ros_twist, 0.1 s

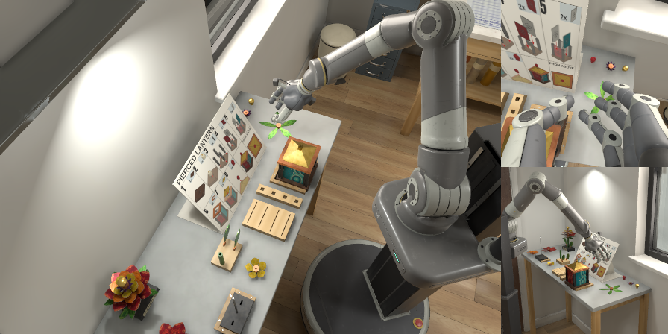R 311 -555 1071, 42 -28 -86, -46 -88 7, 36, tips 0 -31 176, 30 40 183, 0 29 178, -30 0 179. Base. Camera 589 357 2154, -10 -54 -84, -97 22 -3

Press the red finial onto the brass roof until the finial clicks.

twist: {linear: {x: 0.075, y: -0.186, z: -0.110}, angular: {x: -0.05, y: -0.17, z: 0.35}}
gripper: {position: 0.036}
thumb: {thumb_x: 0.000, thumb_y: 0.000, thumb_z: 0.000}
index: {index_x: 0.000, index_y: -0.017, index_z: -0.016}
middle: {middle_x: 0.000, middle_y: 0.000, middle_z: 0.000}
ring: {ring_x: 0.000, ring_y: -0.021, ring_z: -0.014}
cmd_vel: {linear: {x: 0.000, y: 0.000}, angular: {z: 0.00}}
